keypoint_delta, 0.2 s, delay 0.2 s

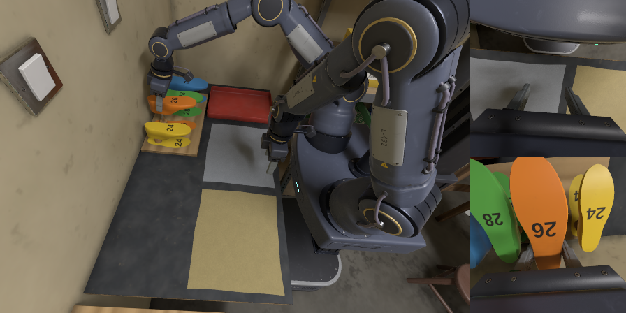R -217 534 651, -18 98 1, -4 0 -100, 48. L 171 564 435, 0 100 0, -5 0 -100, 66. Base. Camera 1414, 8 78 62, 100 -10 0

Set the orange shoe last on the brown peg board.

R500503499500500490501500510 L500501500500500499500500499 B500500500
